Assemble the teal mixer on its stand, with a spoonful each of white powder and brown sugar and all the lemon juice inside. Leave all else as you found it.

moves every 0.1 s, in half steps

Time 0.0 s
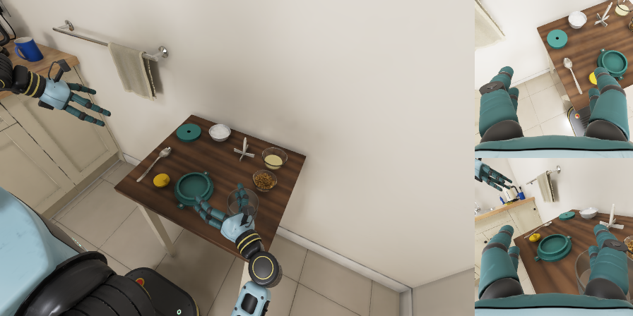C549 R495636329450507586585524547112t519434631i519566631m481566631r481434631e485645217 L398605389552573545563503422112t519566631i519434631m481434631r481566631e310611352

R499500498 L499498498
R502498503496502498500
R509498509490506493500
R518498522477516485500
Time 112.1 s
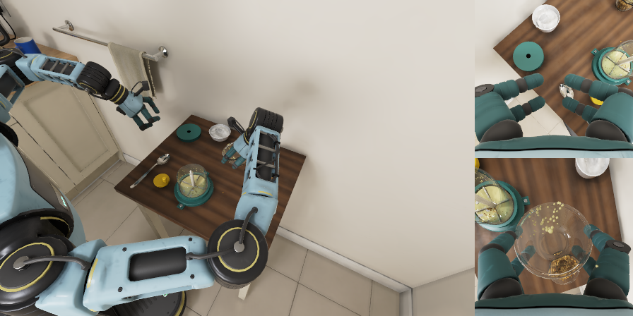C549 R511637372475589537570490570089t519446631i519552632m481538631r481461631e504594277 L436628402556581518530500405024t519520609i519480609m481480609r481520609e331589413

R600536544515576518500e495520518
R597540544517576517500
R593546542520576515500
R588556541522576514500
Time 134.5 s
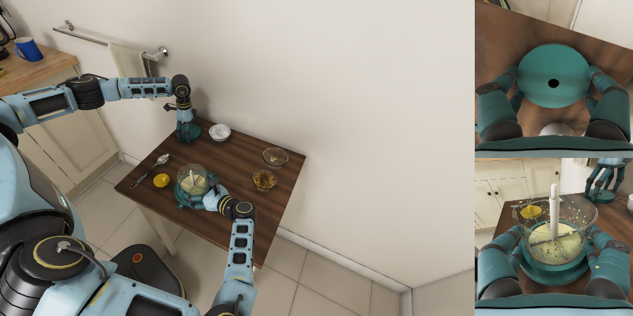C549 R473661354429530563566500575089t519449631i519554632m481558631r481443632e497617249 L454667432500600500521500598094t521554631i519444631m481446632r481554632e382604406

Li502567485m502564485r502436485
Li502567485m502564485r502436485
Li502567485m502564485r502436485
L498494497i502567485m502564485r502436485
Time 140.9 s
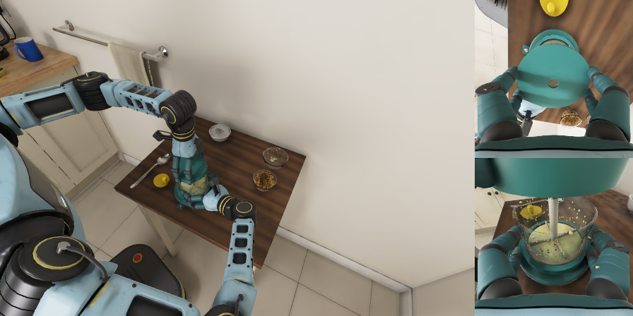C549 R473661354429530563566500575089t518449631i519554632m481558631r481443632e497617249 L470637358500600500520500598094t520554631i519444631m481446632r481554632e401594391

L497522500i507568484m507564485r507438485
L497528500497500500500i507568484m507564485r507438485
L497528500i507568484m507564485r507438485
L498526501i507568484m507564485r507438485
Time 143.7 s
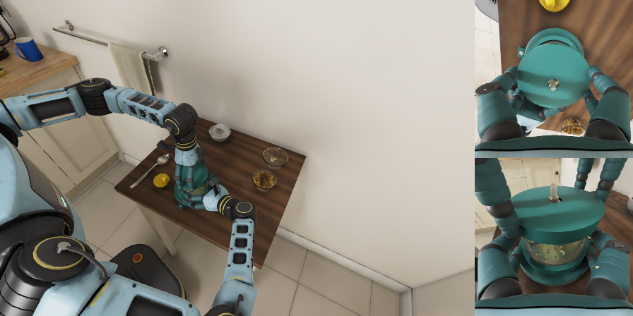C549 R473661354429530563566500575089t519449631i519554632m481558631r481443632e497617249 L470647358501600498520501598094t521554631i519444631m481446632r481554632e400598392

hold
hold
L497502500498502501500
L497502500498512501500
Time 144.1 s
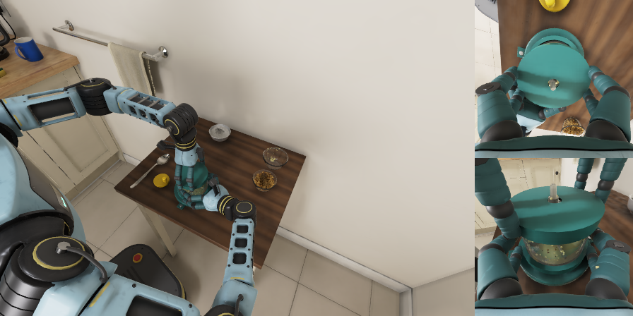C549 R473661354429530563566500575089t519449631i519554632m481558631r481443632e497617249 L470647358501600498521501598094t521554631i519444631m481446632r481554632e401598392

L497502500498526501500
L497502500497550500500
L497502500497574500500
L497502500498596501500
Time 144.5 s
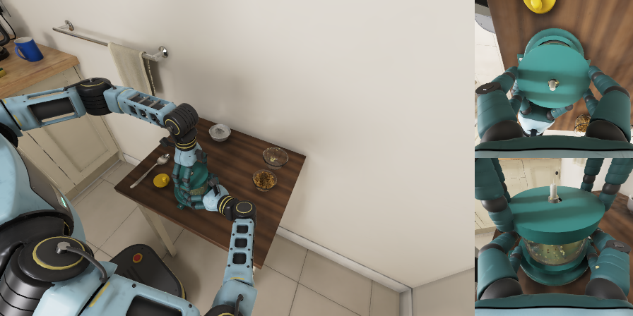C549 R473661354429530564567500575089t519449631i519554632m481558631r481443632e497617249 L470647358501600498545501589094t521553631i519444631m481446632r481554632e401598392

L496502498498612501500
L496502498498620501500
L494502499498624501500
L494502499498624501500
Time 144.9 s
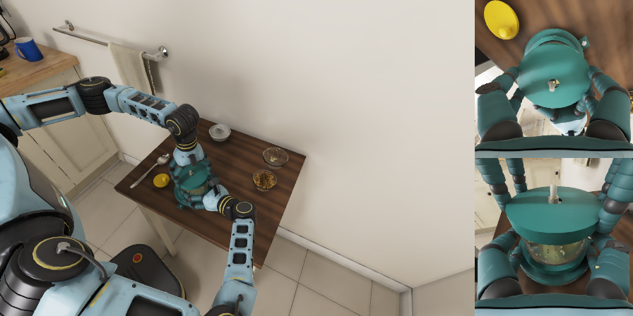C549 R473661354429530564567500575089t519449631i519554632m481558631r481443632e497617249 L470647358499600498591502540094t521553631i519444631m481446632r481554632e401597391

L494502499498624501500
L496502501500624500500
L496502501500624500500
L496502501501624502500
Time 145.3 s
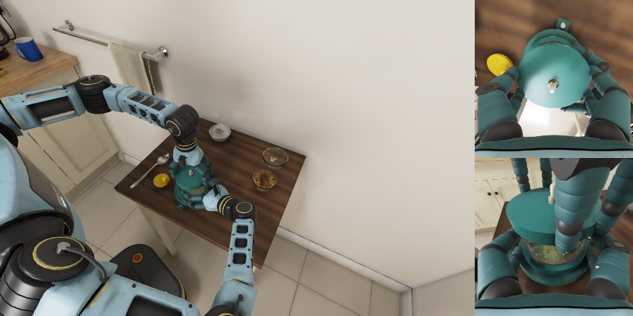C549 R473661354429530564567500575089t519449631i519554632m481558631r481443632e497617249 L470647358498600499595501468094t521553631i519444631m481446632r481554632e401596391

L496502501501626502500
L496500501501626502500e502504496
L496500501500624500500
L497500502500624500500
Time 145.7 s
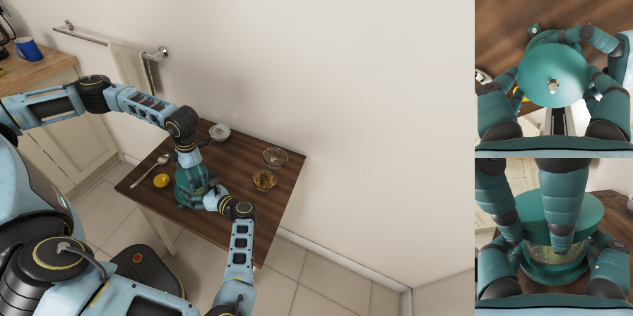C549 R473661354429529564567500575089t519449631i519554632m481558631r481443632e497617249 L469647358498600501547502412094t521553631i519444631m481446632r481554632e402596391

L497500502500624500500
L497500502502624499500
Ri500431481m499434486 L497500502502620499500
L497500502502612499500
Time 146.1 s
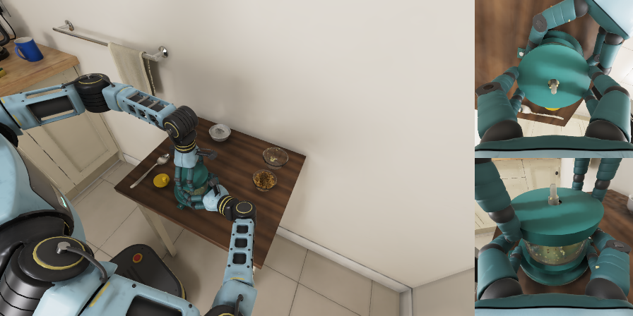C549 R473661354429530564567500575089t519449631i519554632m481558631r481443632e497617249 L469647358499600502474502403094t521553631i519444631m481446632r481554632e401595392

L497500502500600500500
L498500501500576500500
L498500501502552499500t498467499i500553494m500551493r500449493
L497498500502528499500t499489501i500518502m500518501r500482501
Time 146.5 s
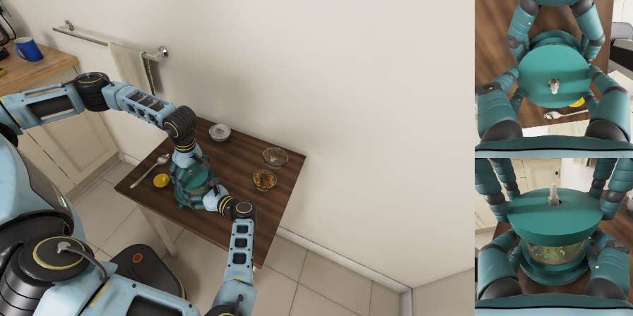C549 R473661354429530564567500575089t518449631i519554632m481558631r481443632e497617249 L469648358500600502431501428094t521554631i519444631m481446632r481554632e401594392

Lt500501500i500499500m500499500r500501500
Lt500503500i500497500m500497500r500503500
Lt500505500i500495500m500495500r500504500
Lt499512500i500492500m500490500r500510500
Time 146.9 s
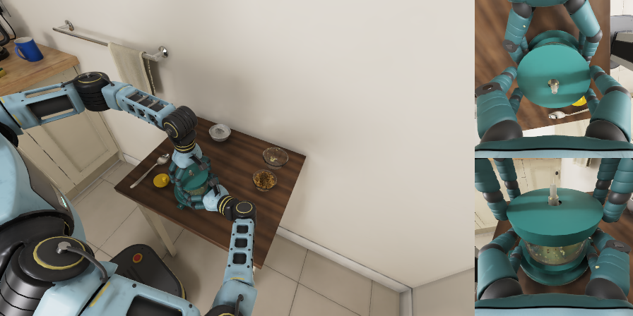C549 R473661354429530564567500575089t518449631i519554632m481558631r481443632e497617249 L469648358500600502427501432101t521557631i519440631m481442631r481557632e401594392

Lt498511500i500493500m500490500r500510500
Lt498506500i500496500m500494499r500507499
Rt500544494m499434486r499563487
Lm500501500
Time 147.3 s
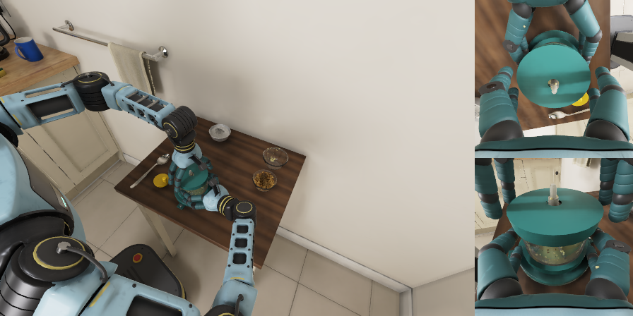C549 R473661354429530563566500575089t518449631i519554632m481558631r481443632e497617249 L469647358500600502427502432112t519567631i519433631m481434631r481566631e401594392

L498500501500498500500
L497500500500490500500
L497500500500476500500
L497498500500454500500
